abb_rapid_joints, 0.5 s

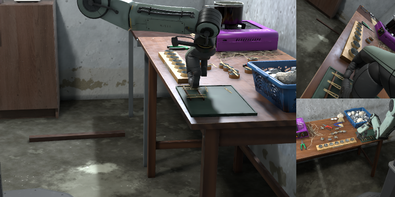R joints 23 27 61 36 -97 -103, 589 -95 11, 0 0 -100, 15 99 0, 0, tips 22 45 128, 25 65 131, 8 53 87, -13 49 78. Torso joints 675. Camera 128 -1586 480, 19 93 -31, 98 -20 1
MoveAbsJ [23.2,26.7,60.8,35.7,-96.7,-103.5], vmax, fine, tool0;
g_MoveTo 0.0;
Set_thumb [22.1,45.5,128.5];
Set_index [25.0,65.2,130.6];
Set_middle [7.9,52.7,86.9];
Set_ring [-13.4,48.5,77.7];
Set_torso [674.7];

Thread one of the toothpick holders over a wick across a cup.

MoveAbsJ [23.2,26.5,62.4,35.8,-97.9,-102.7], vmax, fine, tool0;
Set_thumb [22.2,47.8,128.1];
Set_index [25.1,63.3,130.0];
Set_middle [7.8,52.6,85.5];
Set_ring [-13.4,48.5,76.5];
